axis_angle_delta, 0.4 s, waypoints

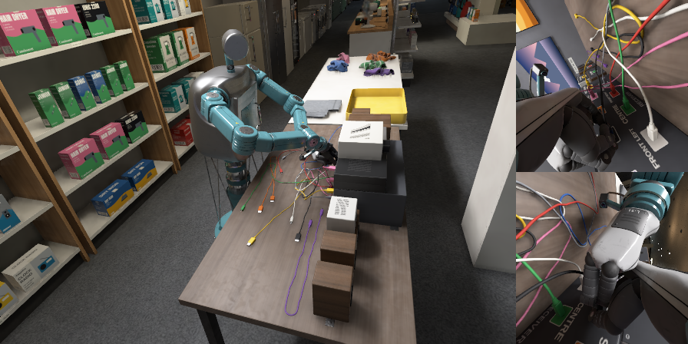R 609 -160 104, 64 -1 -77, -5 100 -5, 7, tips 19 31 108, 18 61 109, 7 45 63. L 592 -164 110, 94 -6 -34, 6 100 0, 0, tips 19 -36 106, 19 -53 109, 7 -44 66. Base. Camera 743 -1378 830, -34 78 -52, 94 33 -12

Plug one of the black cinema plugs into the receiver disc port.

right position: -0.3 0.0 0.3; rotation: -0.76 -0.53 0.38 0.2; gripper: 1.6; thumb: 0.0 -0.7 -0.1; index: -0.1 0.8 -0.1; middle: 0.0 0.0 0.2
left position: -0.2 0.2 0.1; rotation: 0.84 0.50 0.22 0.3; gripper: 0.7; thumb: 0.0 0.8 0.1; index: -0.1 -0.8 0.0; middle: 0.0 0.1 0.2
base: 0.0 0.0 0.0
